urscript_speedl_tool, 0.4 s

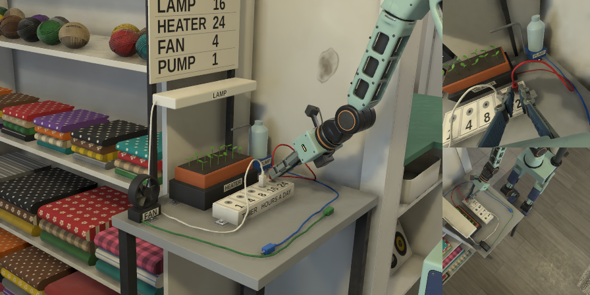R 159 467 1287, -49 66 57, 75 0 66, 14. Camera 538, 1 30 95, 100 -2 0

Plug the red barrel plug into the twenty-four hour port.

speedl(in_tool([-0.025, 0.002, 0.019, 0.00, 0.00, 0.00]), a=5)
rq_move(255)
